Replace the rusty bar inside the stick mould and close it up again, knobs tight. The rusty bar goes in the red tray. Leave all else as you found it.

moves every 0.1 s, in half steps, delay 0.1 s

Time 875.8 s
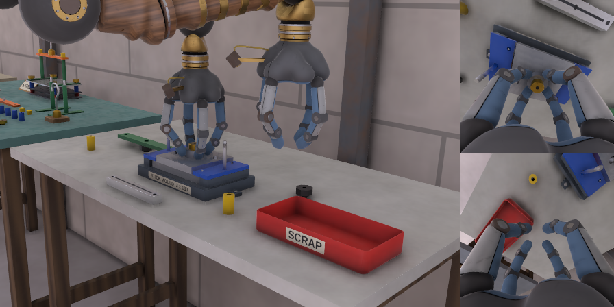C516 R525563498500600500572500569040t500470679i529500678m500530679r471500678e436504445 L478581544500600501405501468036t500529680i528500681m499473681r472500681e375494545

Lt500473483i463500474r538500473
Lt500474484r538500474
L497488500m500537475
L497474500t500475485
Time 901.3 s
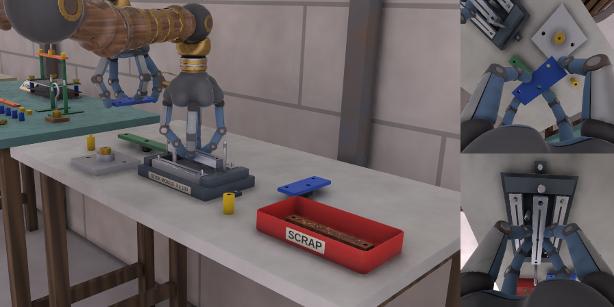C516 R477583544500600500600500502026t500477677i523506677m504523676r479496676e428505452 L434563593513598487428500430118t500568679i528499671m500430679r471499671e342505540

R500514497t502518489
R500514497t502519489m483477485
R498514499t502519489
R498514499t502519489
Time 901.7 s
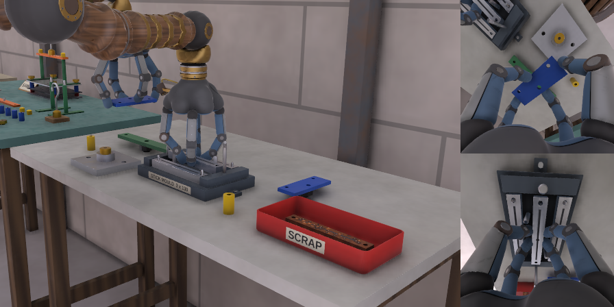C516 R477587544500600500600500502026t500477677i522506677m504523676r479496676e428505453 L434563593513598487428500430118t500568679i528499672m500430679r471499670e342505540

R498516499t501514492i480487488m490481489r517511490
R498510499t500505497i493496497m496494497r506504497
R498504499t500499500i501500500m500501500r499500500
Rt500499500i501500500m500502500
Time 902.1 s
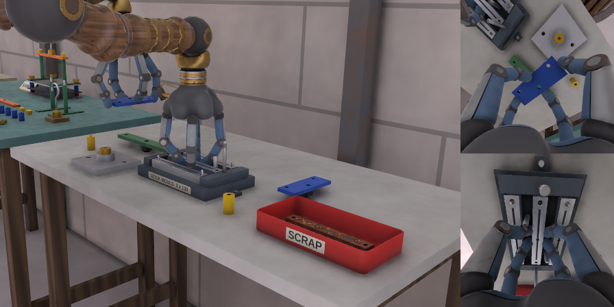C516 R477590544501600500600499503027t500476678i523506677m504523676r479495676e428505453 L434563593513598487428500430118t500568679i528499672m500430679r471499670e342505540

Rt500499500i502500500m499503500r497501500
Rt500499499i503500500m499504500r496501500
R500502497t500496499i507498500m499507501r493502501
R500490497t500494500i510495502m497510503r490503503
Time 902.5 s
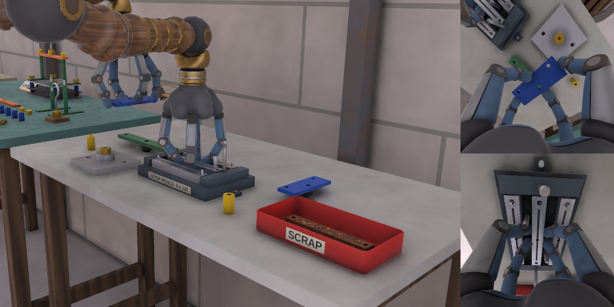C516 R477590544501600500600499503031t500473678i523507676m504523675r477495675e428505453 L434563593513598487428500430118t500568679i528499672m500430679r471499670e342505540

R500474497t500493501i512495503m496512504r487505504
R500458497t500496501i507495502m496508503r491504503
R500444497500498500500t500495501i505498501m498505501r494502501
R509430494502494501500t500492501i508499501m500508500r492500501
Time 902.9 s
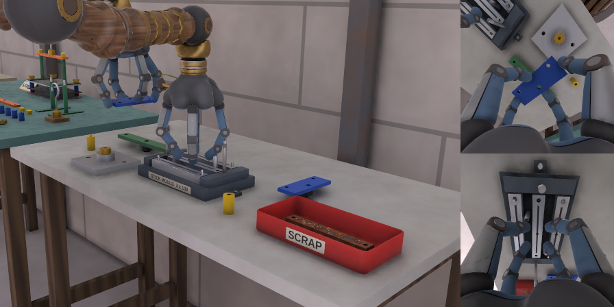C516 R477583544501600500600499503049t500466678i534500678m500535679r465500679e428505452 L434563593513598487428500430118t500568679i528499672m500430679r471499670e342505540

R523424489502490501500t500487500i513500500m500512499r488500500
R549432481502482504500t500484500i516500500m500516500r484500500
R573448471502476504500t500483500i518500500m500518500r483500500 L501498496
R590470464504472505500t500483500i518500500m500518500r482500500 L512498484
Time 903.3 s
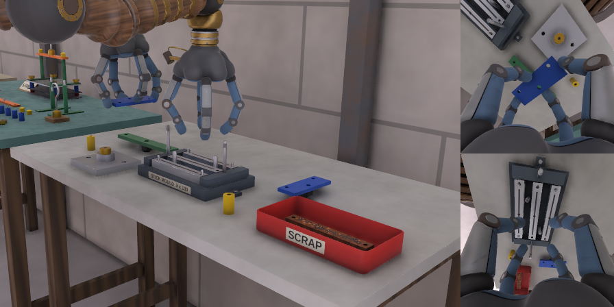C516 R485567541499600503599501514079t500450679i549500679m500549679r451500679e429505452 L434563593513598487428500430118t500568679i528499672m500430679r471499670e342505540

R597486462505472504500t500483500i518500500m500518500r482500500 L525498469t499473494i500500499r503499499
R598496460503472502500t500483500i518500500m500518500r482500500 L538498451501500498500
R595504461503472502500t500486500i515500500m500515500r485500500 L546498440501500496500
R597510462506474502500e556482501 L551498433
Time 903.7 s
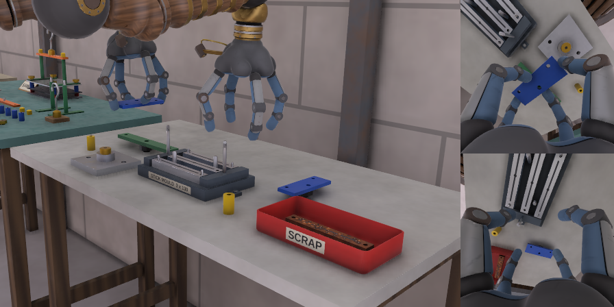C516 R506564533495600505594503535123t500428679i571500679m500571679r429500679e438503453 L440563585513598487428501430118t500568679i528499671m499430679r471499671e343505539

R597518462506474502500e560480499 L555498431e511496505
R594528462506472502500 L555500431501500496500e514496508
R586538466507472500500 L554502433
R571552470506474499500 L550508438501500496500
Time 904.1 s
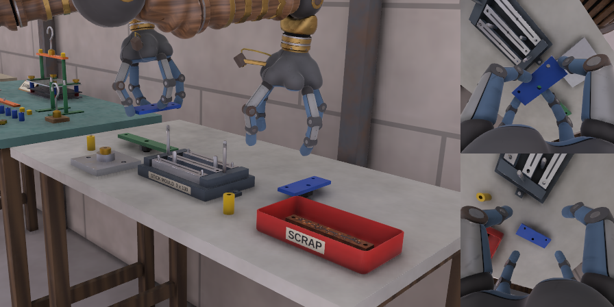C516 R525569526492599508585503552135t500422679i577500679m500577679r423500679e451498454 L451563572515598488428502430118t500568679i528499671m499430679r471499671e346505539

R554562477506476499500 L543516445
R529556487506480499500 L527520463
R511542495504486498500 L513520482500500497500
R500522500502494497500 L502512494
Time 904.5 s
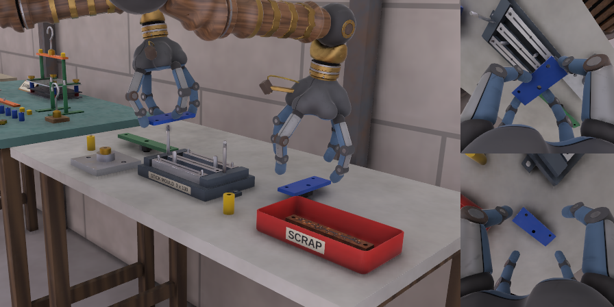C516 R538582521488599511573501568135t500422679i577500679m500577679r423500679e461493455 L462567560516598489428504430118t500568679i528499671m499430679r471499671e349504540

hold
hold
hold
hold
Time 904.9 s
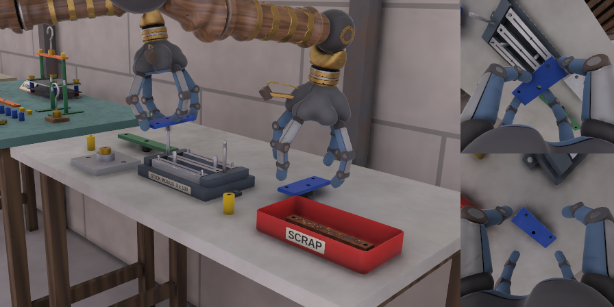C516 R538584521490599511572500569135t500422679i577500679m500577679r423500679e462493455 L462568559517598488429504430118t500568679i528499671m499430679r471499671e349504539

hold
L497498500
L496498502
hold
Lt499473494i501500501m500538492r505499499
hold
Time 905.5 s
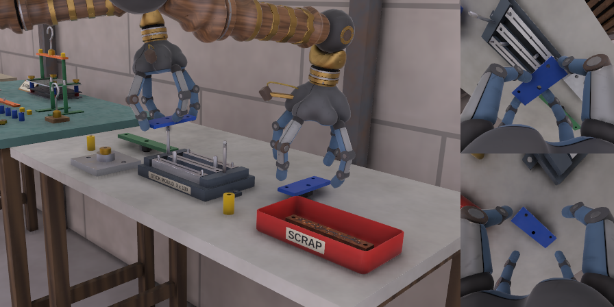C516 R538584521490599511572500569135t500422679i577500679m500577679r423500679e461493455 L462568560517598488429504430118t500568679i528499671m499430679r471499671e349504539

L498498499
R497512498 L500500500503500500500
R496532499 L501502498506500502500
R497544500 L501508498506500505500
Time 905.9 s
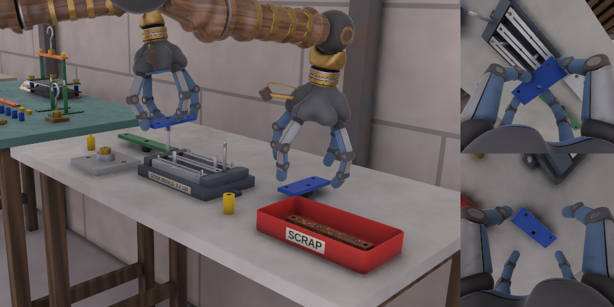C516 R538585521490599511572500569135t500422679i577500679m500577679r423500679e462493455 L462568560517598489429505430118t500568679i529499671m501430679r471499671e349504539

R498542499 L498514499
R497530498t500506500i495500500m500494500r505500500 L497516498
R497514498t500511500i489500500m500489500r511500500 L496514495
R498504499t500512500i488500500m500488500r512500500 L498514496t499473494m497538491r504499498
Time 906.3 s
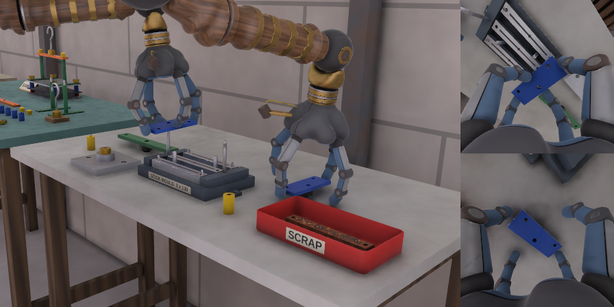C516 R538593521489599511572500569135t500423679i577500679m500577679r423500679e464492457 L462571560515599492428505430118t500568679i529499671m501430679r472499671e350504540

Rt500512500i488500500m501500500r512500500 L498516496
Rt500499500i488500500m500501500r512500500 L498522499496500499500
Ri488500500r512500500 L499532502491500499500
Ri488500500m499500500r512500500 L498538503490500500500
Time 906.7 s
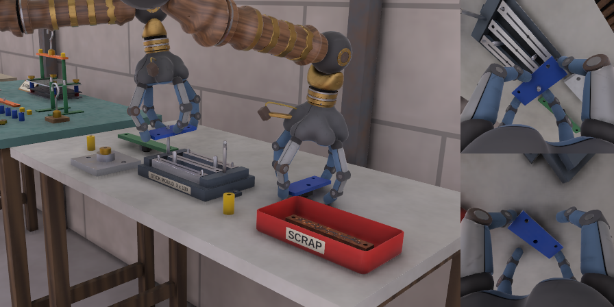C516 R538594521490599511572500569122t500433679i562500679m500574679r438500679e464492457 L462575559515598491428504430118t500567679i529499671m499429679r471499671e350504540

Rt500510499i491500498m500488500r509500498 L498540503491500499500
Rt500521497i482500494m500474497r518500494 L498534503
Rt500528494i475500490m500464493r525500490 L499522502498500499500
Rt500526494 L498514499
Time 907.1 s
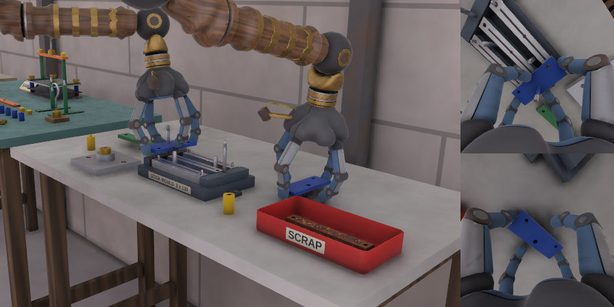C516 R538594521490599511572500569120t500433679i547500677m500572679r453500677e464492457 L462584560515598484428500430118t500567679i529499671m499429679r471499671e352503542

Rt500528494i487500496m500462492r513500496 L497514500
Ri496500500m500461492r504500500 L497514500t500486498m500520498r503500499
Ri498500500m500462492 Lt500499500m500500501r500500501
L498502499t500501500i501500500m500499500r499500500
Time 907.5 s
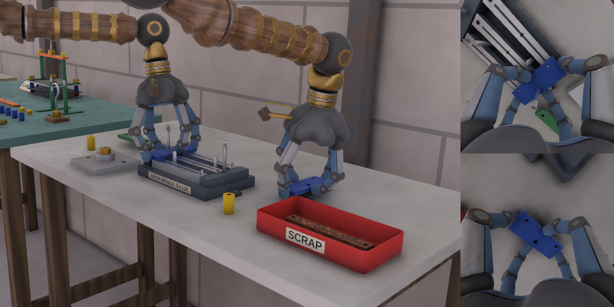C516 R538594521490599511572500569118t500434679i529500671m500572679r470500671e464492457 L462587560515598484428500430118t500567679i529499671m499429679r471499671e352503542

Lt500502500i502500500m500499500r498500500
Lt500502500i503500501m500499500r498500500
Lt500502500i503500501m500498500r497500500
R498494499 Lt500508500i518500504m500492499r483500504
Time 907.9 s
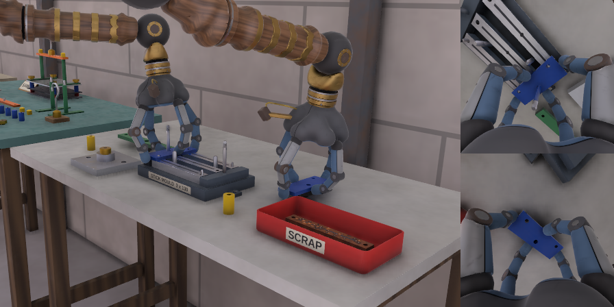C516 R538594521490599511572500569118t500434679i529500671m500572679r470500672e464492457 L462588560515598484428500430125t500571679i531499672m500427680r468499672e352503542

R498484499 Lt500513500i532500506m500487499r468501506
R497470500 L498490499i538501506m500488500r462501506
R496458499i498501500m499462492r504501499 L497472498t500505500i529501503m500494500r471501503
R490446500 L497454500t500499500i517501501m500500499r483500501
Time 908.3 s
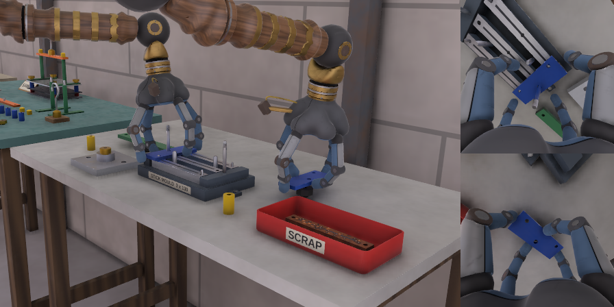C516 R538591521490599511572500569118t500435679i529500671m500572679r470500672e462493456 L462587560515598484428500430147t500582679i560499678m500416679r440500678e352503542

R482438501 L497438500t500497500i508500500m500503500r492500500
R472438504500500497500 L498428499t500496500m500504500
R462444505 L498428499t500496500m500504500
R454450506500500497500 L489438502502502501500t500494500i494500500m500505500r506500500
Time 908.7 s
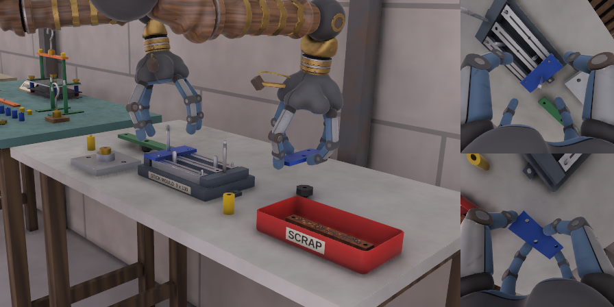C516 R533577522491599511572498569118t500435679i529501671m500573679r470501672e457496453 L462572560516598485428501430143t500580679i577500679m500417679r423500679e351503541

R447458508 L474454506503508502500t500489500i488500500m500509500r512500500
R440468508 L450474511506514505500t500489500m500512500r512500500
R437474508501500498500 L424490516508518506500t500489500i488500500m500512500r512500500
R435480507500500497500 L408502517511522505500t500489500i488500500m500512500r512500500
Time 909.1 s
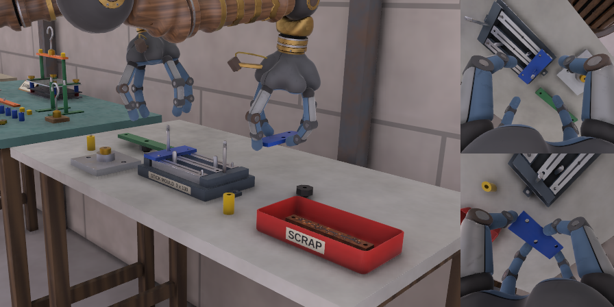C516 R523569523493599511572498569118t500435679i529501671m500573679r470501672e447500450 L456563562513598487424501434124t500570679i567500679m500426679r433500679e348504539

R433484508 L404512519511522505500t500488500i488500500m500512500r512500500
R433488508500498497500 L404524519510522507500t500488500i487500500m500512500r512500500
R434492509 L409536520510522510500t500488500i487500500m500512500r512500500
R433496508i497501499r504501498 L421550517510522510500t500488500i487500500m500512500r512500500
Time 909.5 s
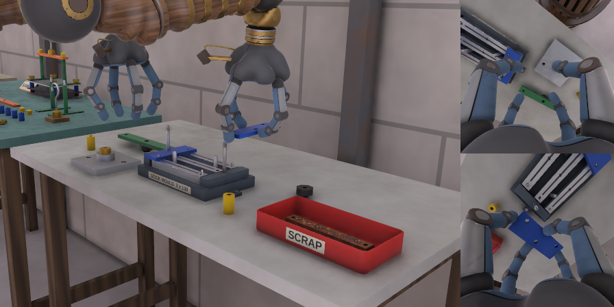C516 R507565525495599511572496569118t500435679i529501671m500573679r470501672e436504447 L433566567508599493413503450092t500553679i551500679m500442679r448500679e337507525

R431500509501500498500 L440564511511522508500t500489500i494500500m500512500r505500500
R444508509 L460564508510520507500t500494500i494500500m500512500r506500500
R465518504498500499500 L480552503507516508500t500498499i495500499m500503499r504500499
R483518500 L494534501506510505500t500491497i485500495m500511496r515500495
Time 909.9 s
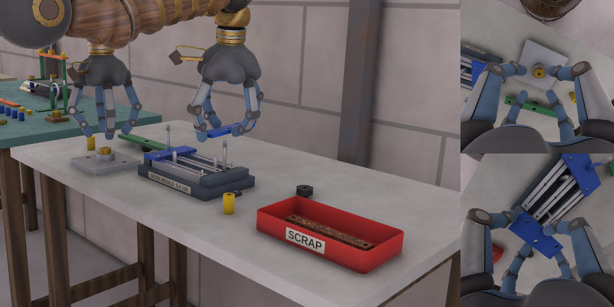C516 R494566527497599511572494569118t500435679i529501671m500573679r470501671e426506444 L422579570502600498407501464065t500541679i541500679m500456679r458500679e332508517

R493510500 Lt500499500i499500500m500504500r502500500
L498502496500502500500t500495499i493500498m500509498r507500498
Lt500503501i507500502m500499502r495500502
Li505500501
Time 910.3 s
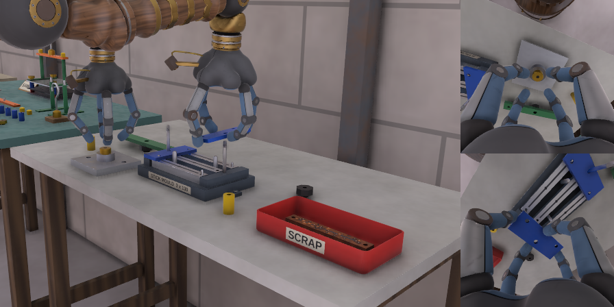C516 R493568528497599511572495569118t500435679i529501671m500573679r470501671e425506444 L422581570500600500405500468054t500537678i534500677m500464677r465500677e332508517

R500500497503500500500 L497514500t500503501r495500502
R496502495504500501500i498501499r503502499 L496536499
R495508494 L497546498
R498514496 L497546498
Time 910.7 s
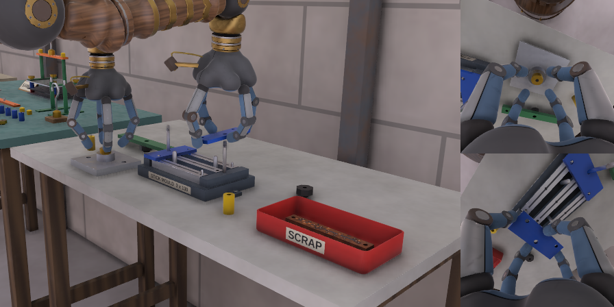C516 R493569527496599512572494569118t500435679i529502671m500573679r470501671e424507443 L421587570500600500405500468059t500539679i539500678m500461679r461500679e332508517

R498516499 L498534499t500495500i495500500m500505500r505500500
R496514499 L498516499t500489500i490500500m500511500r511500500
R496512499 L498504499t500489500i489500500m500512500r512500500
R496514499 Lt500488500i488500500m500512500r512500500
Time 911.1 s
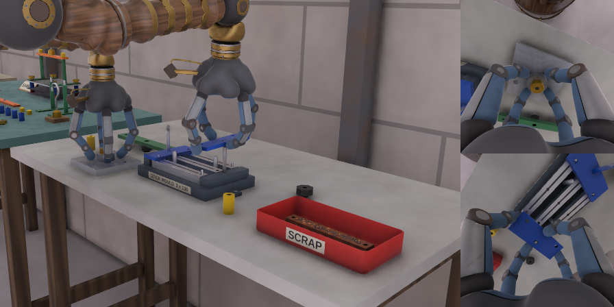C516 R492573527496599512572494569118t500435679i528502671m499573679r470501671e423507443 L421592570500600500405500468045t500532679i533500679m500467679r467500679e332508517

R498522499502500504500 Lt500488500i488500500m500513500r513500500
R500532500501500508500 Lt500497498i495500497m500506497r505500497
R503538500500500510500 Lt500489492i484500490m500518489r517500489
R503540500501500508500 Lt500482487i473500482m500528481r527500481
